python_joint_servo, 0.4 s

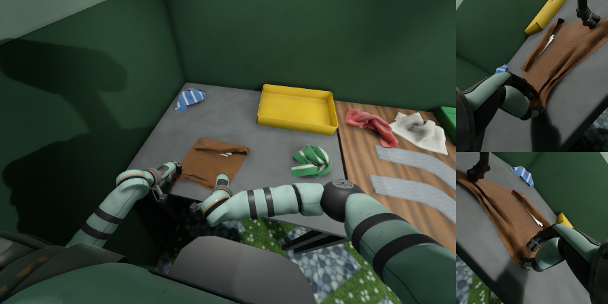R joints 64 5 -92 95 44 -111 140, 360 118 796, 17 3 -99, 98 14 17, 24, tips 13 22 104, 18 59 106, 4 59 105. L joints -16 32 -2 125 41 -61 25, 363 309 795, 17 -3 -99, -98 14 -17, 24, tips 13 -22 104, 18 -59 105, 4 -59 105. Torso joints 265. Base. Head 14 49. Camera 119 21 1382, 56 16 -81, 25 -97 -2
right.servo_j([1.115, 0.083, -1.610, 1.665, 0.773, -1.941, 2.440])
right.gripper.move(0.024)
right.move_thumb(0.013, 0.022, 0.104)
right.move_index(0.018, 0.059, 0.106)
right.move_middle(0.004, 0.059, 0.105)
left.servo_j([-0.273, 0.561, -0.029, 2.182, 0.710, -1.058, 0.434])
left.gripper.move(0.024)
left.move_thumb(0.013, -0.022, 0.104)
left.move_index(0.018, -0.059, 0.105)
left.move_middle(0.004, -0.059, 0.105)
torso.move(0.265)
base.move(0.000, 0.000, 0.000)
head.move(0.250, 0.848)

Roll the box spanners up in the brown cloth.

right.servo_j([1.089, 0.068, -1.615, 1.682, 0.774, -1.991, 2.466])
right.gripper.move(0.031)
right.move_thumb(0.013, 0.016, 0.105)
left.servo_j([-0.302, 0.563, -0.026, 2.194, 0.705, -1.040, 0.425])
left.gripper.move(0.032)
left.move_thumb(0.013, -0.014, 0.105)
left.move_middle(0.003, -0.058, 0.105)
head.move(0.248, 0.848)
